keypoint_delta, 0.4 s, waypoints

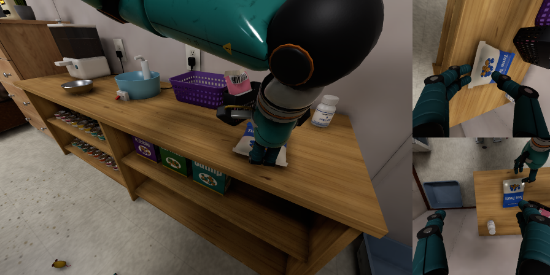R 308 -56 221, 0 100 0, -86 0 51, 126, tips 0 -75 146, 12 74 147, -12 74 147. L 114 198 274, 13 82 56, 16 -57 81, 36, tips 0 27 145, 12 -26 147, -12 -26 147. Camera 275, 0 56 83, 100 0 0

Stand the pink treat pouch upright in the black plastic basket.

R500500500 L508550512501494508497501502t500501500i500500500m500499500
